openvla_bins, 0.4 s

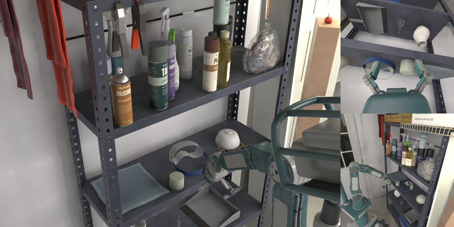R 143 282 1510, -20 56 80, -69 50 -53, 70. Base. Camera 1073, -1 -86 -51

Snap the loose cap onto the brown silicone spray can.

88 121 131 154 123 177 254 128 128 128
